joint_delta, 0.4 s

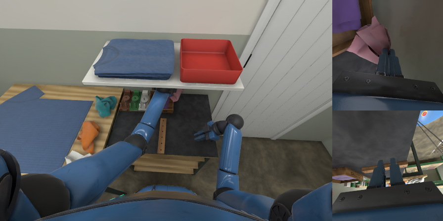R joints 12 2 110 41 -115 -85, 430 -157 89, 0 60 -80, -100 0 0, 15. L joints -18 33 68 -1 -51 -88, 764 -8 143, 74 -23 -64, 61 -19 77, 4. Torso joints 619. Head 3 54. Camera 103 4 794, 58 3 -81, 5 -100 0

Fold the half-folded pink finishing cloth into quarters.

L512495501512495484496 E501500
